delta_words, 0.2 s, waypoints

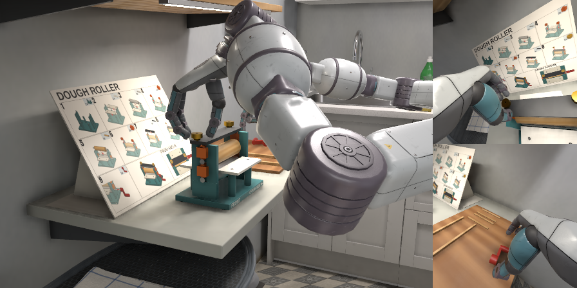R 147 315 1557, -8 93 -36, -99 -2 16, 64, tips 21 1 153, 21 115 155, 9 54 93. L -42 206 1013, 1 100 0, 100 -1 -5, 33, tips 21 -30 153, 34 -84 155, 9 -84 155. Base. Camera 1249, 0 23 97, 100 0 0

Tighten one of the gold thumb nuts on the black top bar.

R right 0 open 1t500500500i500501500m500500500 L down 1 close 8t500497500i500505500m500506500 B500500500
